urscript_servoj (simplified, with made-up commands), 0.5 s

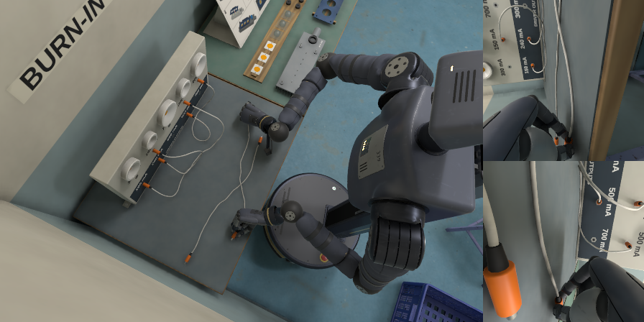R joints 34 35 -78 105 -18 -101 43, 479 -248 12, 12 -78 -61, 99 12 4, 0, tips 14 38 125, 15 59 126, 7 44 65, -10 41 58, -21 39 53. L joints -20 13 -24 120 -49 -60 0, 410 244 12, 31 72 -62, -93 37 -4, 0, tips 14 -37 125, 16 -58 127, 7 -44 66, -10 -40 59, -21 -40 53. Torso joints 733. Base. Camera 429 367 1105, 2 -34 -94, -97 -24 6
right: servoj([0.5939, 0.6029, -1.3552, 1.8285, -0.3205, -1.7646, 0.7509])
right: rq_move(255)
right: set_thumb([0.014, 0.038, 0.125])
right: set_index([0.015, 0.059, 0.126])
right: set_middle([0.007, 0.044, 0.065])
right: set_ring([-0.010, 0.041, 0.058])
right: set_little([-0.021, 0.039, 0.053])
left: servoj([-0.3426, 0.2234, -0.4136, 2.0930, -0.8523, -1.0466, -0.0055])
left: rq_move(255)
left: set_thumb([0.014, -0.037, 0.125])
left: set_index([0.016, -0.058, 0.127])
left: set_middle([0.007, -0.044, 0.066])
left: set_ring([-0.010, -0.040, 0.059])
left: set_little([-0.021, -0.040, 0.053])
set_torso([0.733])
set_base([0.000, 0.000, 0.0000])

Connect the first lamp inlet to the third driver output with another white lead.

right: servoj([0.6592, 0.5726, -1.3535, 1.8599, -0.2482, -1.7503, 0.5996])
right: set_thumb([0.016, 0.045, 0.123])
right: set_index([0.018, 0.050, 0.123])
right: set_middle([0.007, 0.045, 0.065])
right: set_ring([-0.010, 0.042, 0.056])
right: set_little([-0.021, 0.040, 0.052])
left: servoj([-0.2261, 0.2796, -0.4443, 2.1535, -0.6715, -1.1209, -0.2511])
left: set_thumb([0.016, -0.043, 0.123])
left: set_index([0.018, -0.047, 0.124])
left: set_middle([0.007, -0.045, 0.064])
left: set_ring([-0.011, -0.043, 0.057])
left: set_little([-0.021, -0.041, 0.052])
